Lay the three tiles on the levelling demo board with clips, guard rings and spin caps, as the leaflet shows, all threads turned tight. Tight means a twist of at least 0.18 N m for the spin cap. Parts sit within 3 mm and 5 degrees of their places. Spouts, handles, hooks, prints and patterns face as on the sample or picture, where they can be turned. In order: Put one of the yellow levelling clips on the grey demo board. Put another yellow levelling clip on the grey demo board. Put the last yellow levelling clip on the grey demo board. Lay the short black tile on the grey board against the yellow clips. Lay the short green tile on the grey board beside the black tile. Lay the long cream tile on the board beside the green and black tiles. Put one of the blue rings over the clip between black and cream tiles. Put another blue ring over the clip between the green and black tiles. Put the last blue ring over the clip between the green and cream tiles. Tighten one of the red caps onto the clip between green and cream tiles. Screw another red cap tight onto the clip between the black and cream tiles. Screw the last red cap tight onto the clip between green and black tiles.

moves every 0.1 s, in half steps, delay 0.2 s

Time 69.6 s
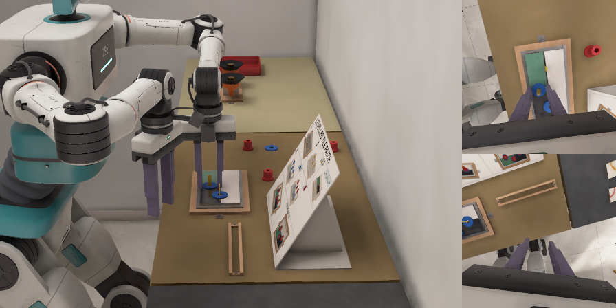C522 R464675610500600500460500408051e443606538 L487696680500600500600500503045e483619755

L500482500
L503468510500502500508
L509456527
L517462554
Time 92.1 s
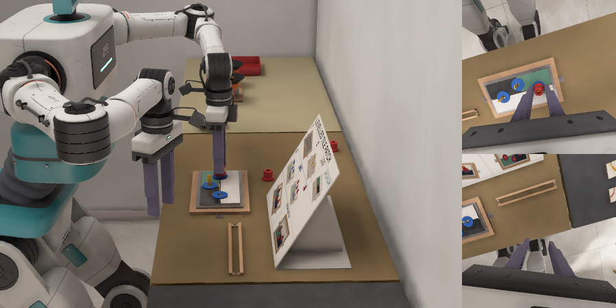C522 R464675610500600500460500408051e443606538 L493691694500600500502500600031e477614767

L500500500500396500500
L500500500500400500500e499502502
L500500500500416500500
L500500500500438500500
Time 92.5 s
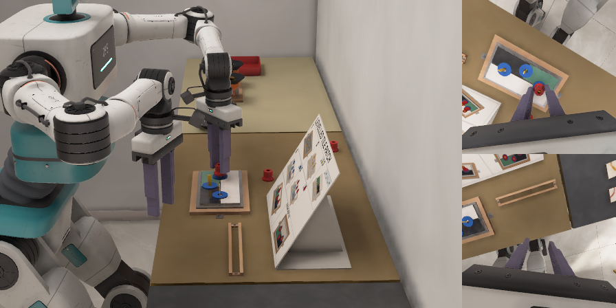C522 R464676610500600500460500408051e443606538 L493691694500600500431500572031e477616767

L500500500500466500500
hold
hold
L500500500500500500484
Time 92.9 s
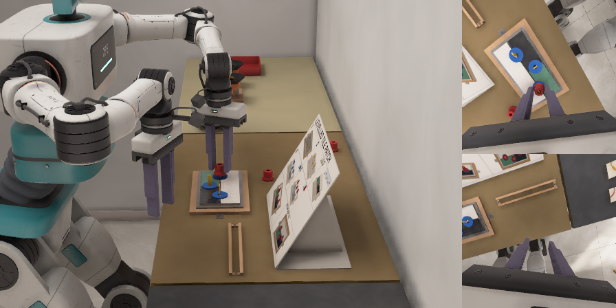C522 R464675610500600500460500408051e443606538 L493691694500600500409500541031e477616767

hold
hold
hold
hold
hold
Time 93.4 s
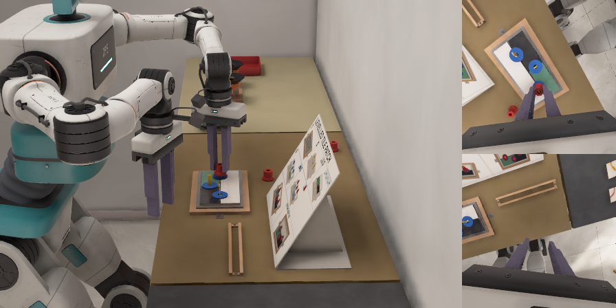C522 R464675610500600500460500408051e443606538 L493691694500600500409500541021e477616767

L500500500500524500500
L500502500500552500490
L500502500500576500500
L500500500500594500500e500492500
L500500500500602500500
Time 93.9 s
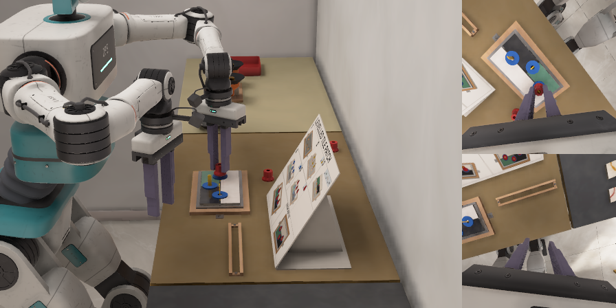C522 R464675610500600500460500408051e443606538 L493691694500600500415500552021e477616767

L500502500500602500500
L500502500500602500500
L500500500500604500500e503488499
L500500500500604500500
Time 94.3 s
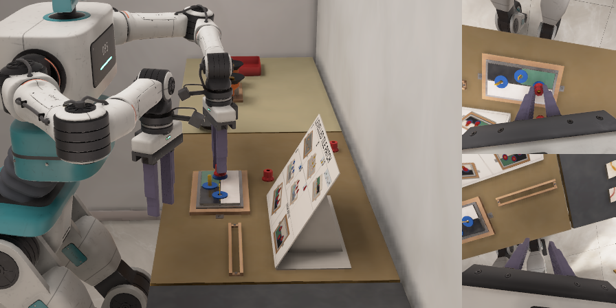C522 R464676610500600500460500408051e443605538 L493691694500600500478500597021e477615767

L500500500500604500500
L500502500500604500500
L500502500500602500500
L502500501500602500500
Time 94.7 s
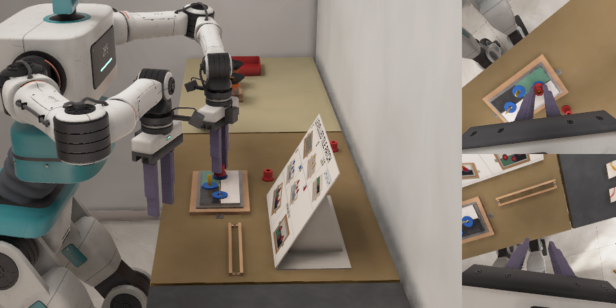C522 R464675610500600500460500408051e443606538 L493691694500600500553500585021e477613767

L502500501500604500500e502488501
L500502500500604500500
L500500500500604500500
L500500500500604500500
